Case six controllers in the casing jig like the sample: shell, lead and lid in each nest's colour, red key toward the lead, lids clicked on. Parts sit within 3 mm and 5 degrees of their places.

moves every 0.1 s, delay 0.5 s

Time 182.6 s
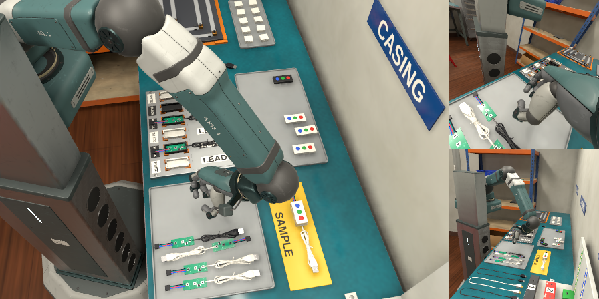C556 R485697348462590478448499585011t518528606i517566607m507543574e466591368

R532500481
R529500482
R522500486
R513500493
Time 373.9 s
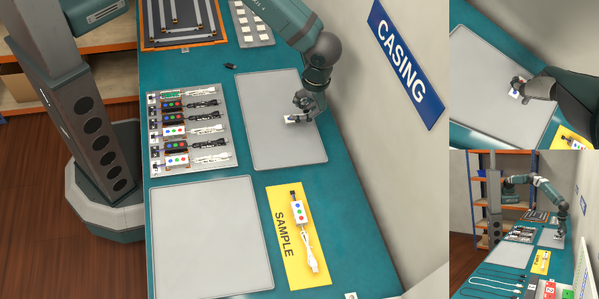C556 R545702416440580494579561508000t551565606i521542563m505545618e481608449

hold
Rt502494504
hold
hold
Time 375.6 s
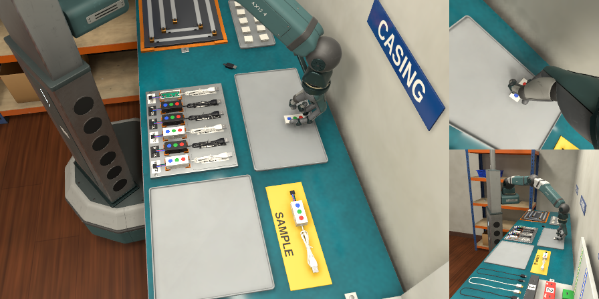C556 R544706416440580493579561509000t554558610i521542563m505546618e481608448

hold
Rt500499500
Rt494504500
hold
Rt494504500
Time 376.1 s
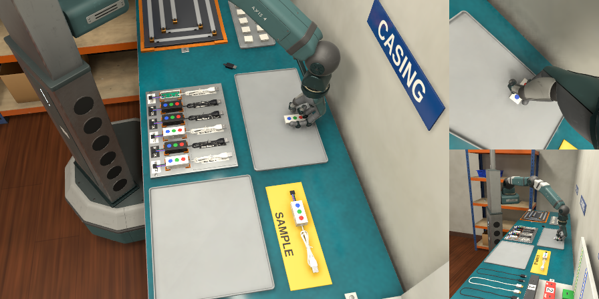C556 R544708416440580493579560509000t554557610i521542563m505544617e481610448

Rt495502500m500501501
Rt495501501
Rt495501501
Rt495501501
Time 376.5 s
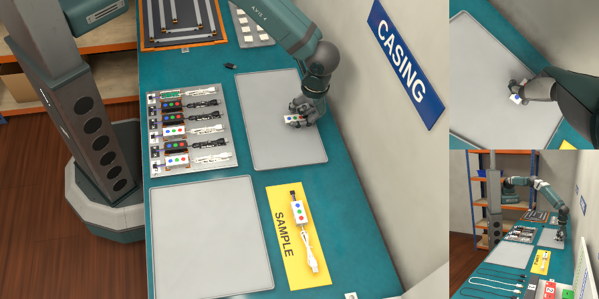C556 R544708416440580493579560509000t550559610i521542563m505544617e481609448

Rt495500501
hold
hold
hold
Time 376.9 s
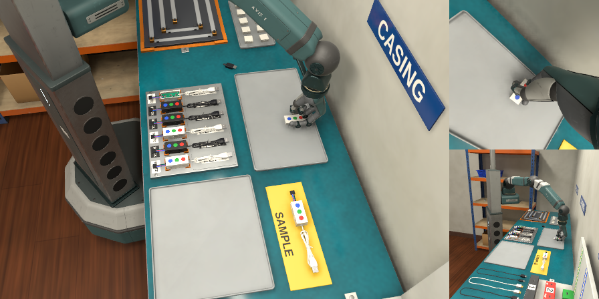C556 R544708416440580493579560509000t545561610i521542563m505544617e481609448

R499501500
Rt496501500
R499500500t496502500
R499499500
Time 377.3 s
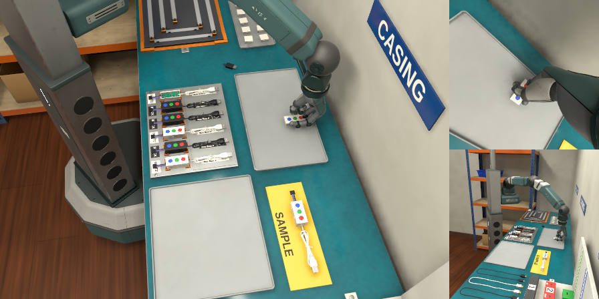C556 R544708416440580493579560509000t544561611i521542563m505544617e481609448

Rt496503499
R499498500
R500495500
R500493499
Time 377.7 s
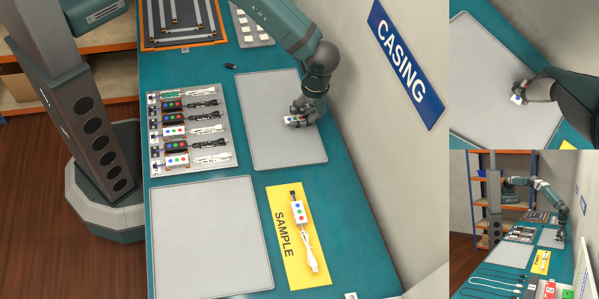C556 R544708416440580493579560509000t543560611i521542563m505545617e481609448

R500490500
R500489500
R500492500
hold
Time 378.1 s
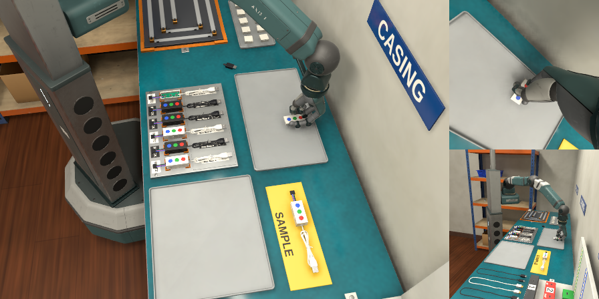C556 R544707416440580493579560509000t543561611i521542563m505546618e481608448

hold
hold
R490491503t496501500
R477481506
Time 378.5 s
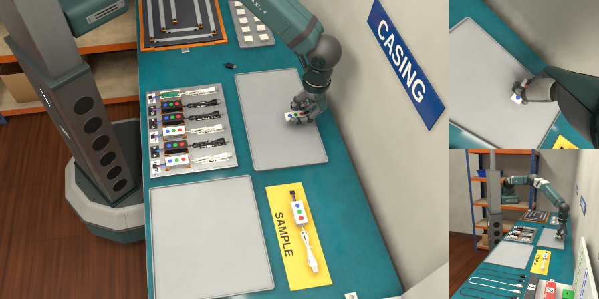C556 R544703416440580493579560509000t543562611i521542563m505546618e481606449

R463475510
R453478513
R445486515
R441494515
R440499515500501501500
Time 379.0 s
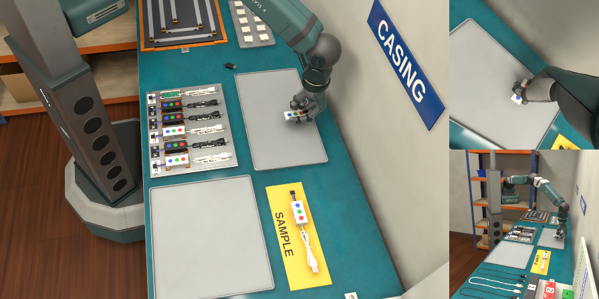C556 R539699417440580493579560509000t542561611i521542563m505546618e479597449

R440500516
R440500516
R440500516
R440500516500501501500
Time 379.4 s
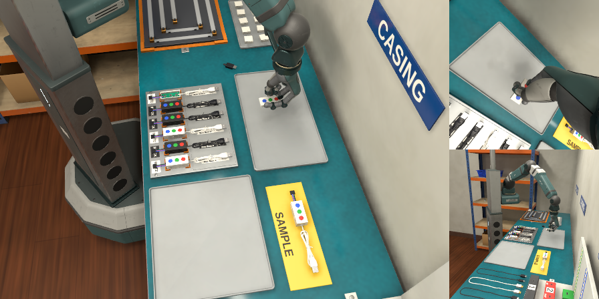C556 R519693422441580493580560509000t542561611i521542563m505546618e468574452

R441502516
R445509515
R450515513
R461518510
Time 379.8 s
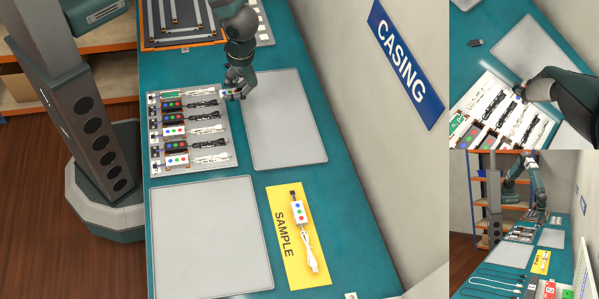C556 R493693428441580493580560509000t542561611i521542563m505546618e456561453

R473517507
R486511504
hold
hold
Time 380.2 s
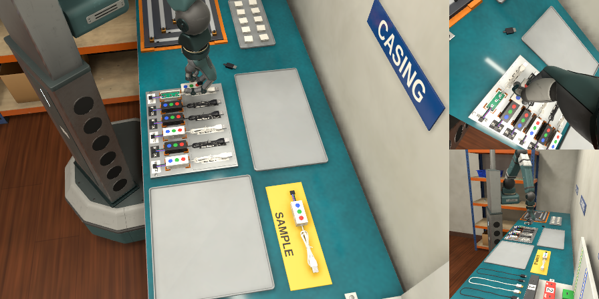C556 R468696435440580494580560508000t542561611i521542563m505546618e449555453

R500500500
hold
hold
hold
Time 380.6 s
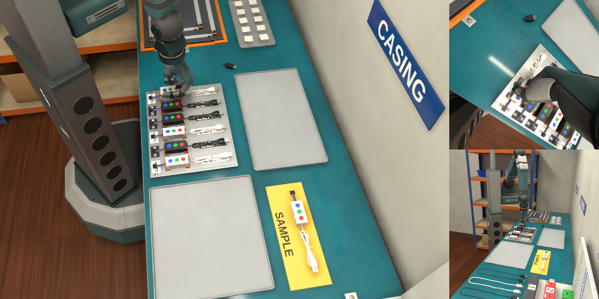C556 R458701437440580494579560508000t542561611i521542563m505546618e449557450

R499504501500501500500
R497508502500502500500
R498507501
R499504500
R500503500
R500503500
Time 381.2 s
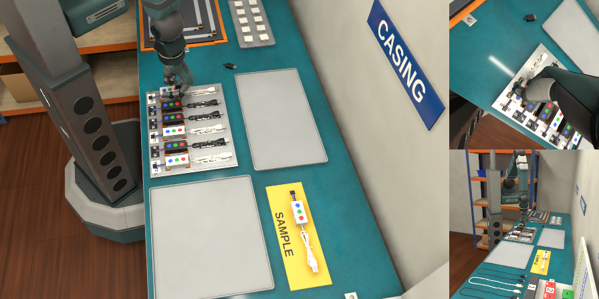C556 R458702437440580494579560508000t542561611i521542563m505546618e449558449

hold
R500501500
hold
hold
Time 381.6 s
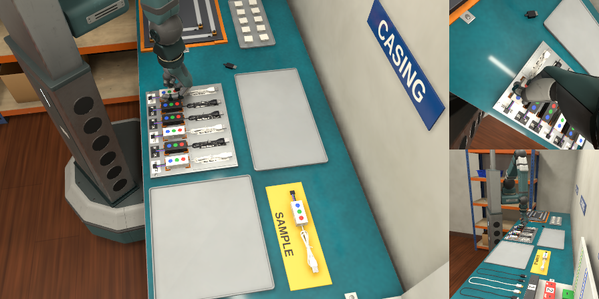C556 R457704438440580495580560507000t542561611i521542563m505546618e451559448

hold
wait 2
Rt501502499
hold
hold
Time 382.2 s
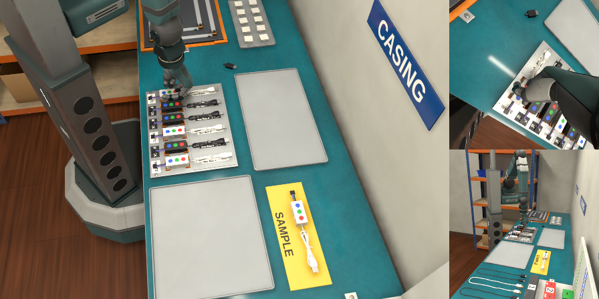C556 R458705438440580495580560507000t542561611i521542563m505545617e451560448

R499501500t501501499
hold
hold
R500500500
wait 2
R500500499t511502495
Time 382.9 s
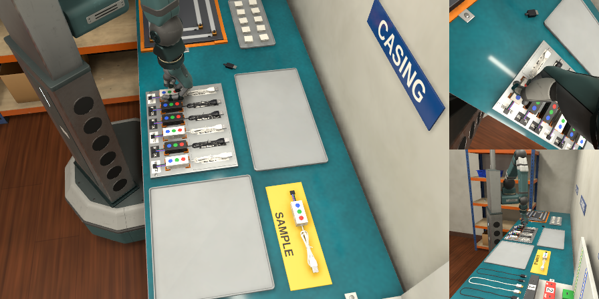C556 R457705438440580495580560507000t545562610i521542563m505545617e451560447

R500498499t513502494
R500494499
R500489500t501500500
R500485500t495499503
R500485500t494499503
R500490500
Rt500500499
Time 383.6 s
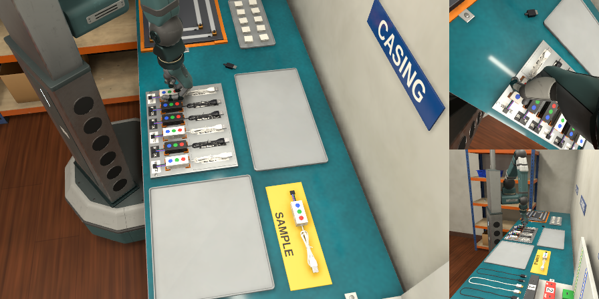C556 R457704437440580495580560507000t557564604i521542563m505545617e450559448

Rt502500499
Rt499499500
Rt498499501
hold
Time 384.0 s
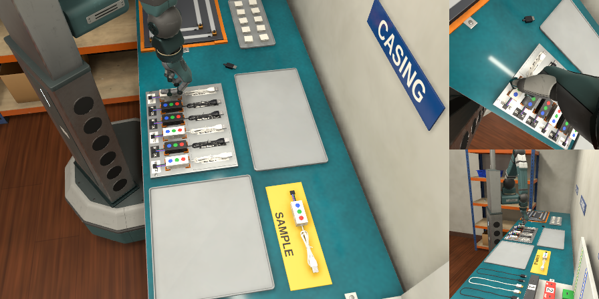C556 R457698437440580495580560507000t552563607i521542563m505545617e446555451

Rt494500502m500493490
Rt483478515m500492489
Rt486466516m500493489
Rt491465512m500496491
